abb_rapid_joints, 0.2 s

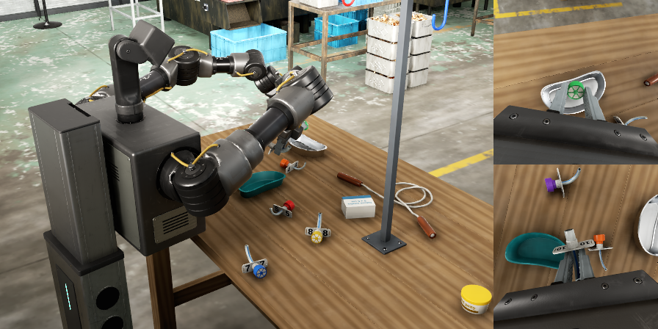R joints 111 -3 -119 70 -42 34 67, 593 79 907, -1 38 -92, 94 33 12, 13. L joints 99 20 -110 53 -44 14 100, 800 196 898, 49 -32 -81, -55 -84 0, 29. Torso joints 615. Base. Camera -577 -1256 1749, 55 71 -45, 78 -62 -2
T_ROB_R: MoveAbsJ [110.7,-3.2,-118.7,70.3,-42.5,33.9,66.9], vmax, fine, tool0;
T_ROB_R: g_MoveTo 12.7;
T_ROB_L: MoveAbsJ [99.3,19.8,-110.4,52.5,-44.3,14.3,99.7], vmax, fine, tool0;
T_ROB_L: g_MoveTo 29.4;
Set_torso [615.1];
Set_base [0.0,0.0,0.0];

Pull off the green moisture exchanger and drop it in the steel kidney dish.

T_ROB_R: MoveAbsJ [112.0,-4.2,-119.4,72.1,-43.5,33.6,65.8], vmax, fine, tool0;
T_ROB_R: g_MoveTo 0.0;
T_ROB_L: MoveAbsJ [97.2,20.4,-110.1,53.1,-42.9,12.8,99.1], vmax, fine, tool0;
T_ROB_L: g_MoveTo 1.4;
